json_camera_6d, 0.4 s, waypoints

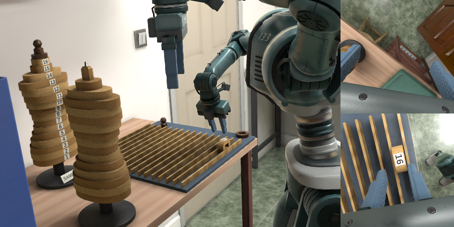R 178 56 1549, 28 78 55, 81 11 -57, 33. L 12 -76 837, 8 95 31, -12 31 -94, 110. Base. Camera 654, -8 -95 -31
{"right": {"position": [0.178, 0.056, 1.549], "rotation": [0.511, -0.611, 0.604, 0.811, 0.112, -0.574], "gripper": 0.033}, "left": {"position": [0.012, -0.076, 0.837], "rotation": [0.990, -0.035, -0.138, -0.120, 0.315, -0.942], "gripper": 0.110}, "base": [0.000, 0.000, 0.000]}

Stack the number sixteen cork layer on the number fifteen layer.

{"right": {"position": [0.194, 0.096, 1.569], "rotation": [0.512, -0.611, 0.603, 0.811, 0.112, -0.575], "gripper": 0.033}, "left": {"position": [0.012, -0.076, 0.837], "rotation": [0.990, -0.035, -0.138, -0.120, 0.315, -0.941], "gripper": 0.110}, "base": [0.000, 0.000, 0.000]}
